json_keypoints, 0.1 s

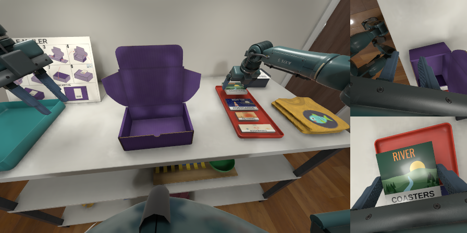R 668 -372 861, 41 -3 -91, -8 -100 -1, 100. L 393 256 1007, 2 -20 -98, 90 -43 10, 37. Base. Head -6 42. Camera 113 -9 1191, 74 -8 -67, -10 -99 0
{"right": {"points": [619.0, -369.1, 970.9, 672.7, -312.6, 861.8, 663.7, -431.9, 861.2]}, "left": {"points": [391.2, 280.7, 1124.6, 418.7, 244.3, 1010.0, 367.7, 268.7, 1004.1]}, "base": [0.0, 0.0, 0.000], "head": [-0.104, 0.734]}

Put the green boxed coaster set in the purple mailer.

{"right": {"points": [575.2, -336.3, 981.9, 627.8, -280.3, 872.8, 621.1, -396.9, 872.2]}, "left": {"points": [390.9, 280.7, 1124.6, 418.5, 244.2, 1010.1, 367.5, 268.7, 1004.2]}}
